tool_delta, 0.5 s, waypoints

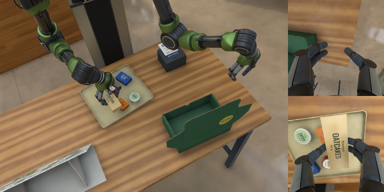R -268 1061 666, 5 99 -14, -85 -3 -52, 47, tips 0 -30 144, 12 34 147, -12 35 146. L 333 999 715, -16 99 -6, 91 17 39, 42, tips 0 31 146, 12 -29 147, -12 -29 147. Base. Camera 1141, -9 84 53, 99 10 0

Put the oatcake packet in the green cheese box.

R656354483496495509486t500511498i500484497m500495500 L499501501500500500499i500501500m500500500 B500500500
